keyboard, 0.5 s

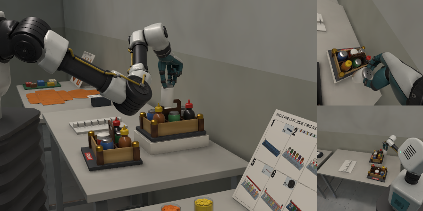R 29 294 1640, 1 100 0, 49 -1 87, 33, tips 15 21 124, 23 69 125, 7 69 125, -10 41 61, -20 35 60. Base. Camera 1431, -1 23 97, 100 2 0

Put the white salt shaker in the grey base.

> a137 f2 w15 q14 x15
